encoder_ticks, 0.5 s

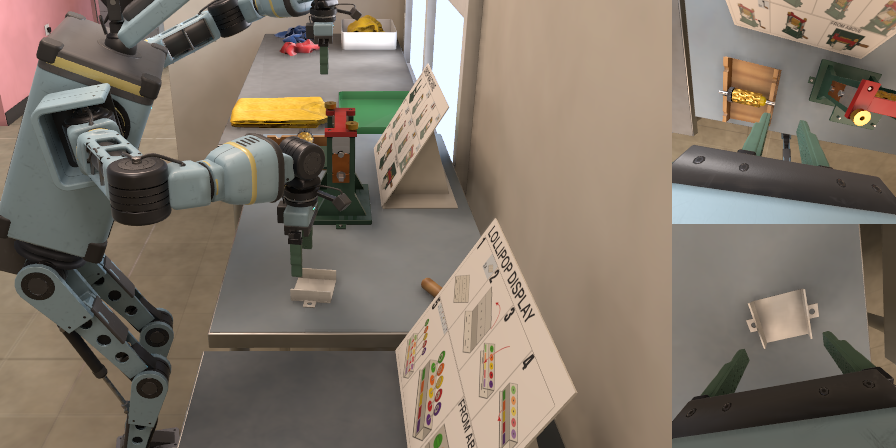R joints 122 75 -100 106 -89 88 -132, 449 -434 76, -1 -1 -100, -30 -95 1, 104. L joints 136 21 -89 62 -76 107 -146, 586 164 300, 1 0 -100, -17 -99 0, 38. Torso joints 432. Base. Camera 315 -1651 762, 15 88 -45, 99 -16 0
3437,2898,910,3253,1040,3048,550,104,3596,2285,1037,2751,1186,3268,383,38,432,0,0,2048

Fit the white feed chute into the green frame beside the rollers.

3402,2896,898,3244,1020,3007,544,104,3597,2285,1037,2751,1186,3268,382,38,432,0,0,2048
